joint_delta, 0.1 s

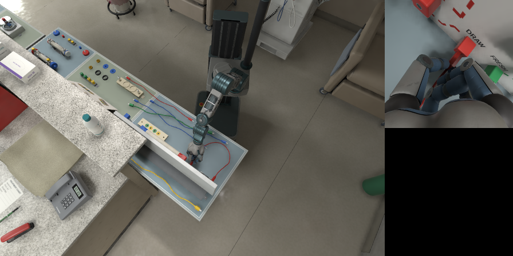R joints -33 61 41 101 -7 9 96, 689 -123 840, 49 -13 -86, -47 -87 -14, 3, tips 0 -11 157, -16 0 125, 0 10 158, 23 0 96. Torso joints 579. Base. Camera 1086 -27 2247, -40 -9 -91, -15 99 -3

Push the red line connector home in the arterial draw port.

R496505496507499490498497t500515492i496500495m500481488r501500503
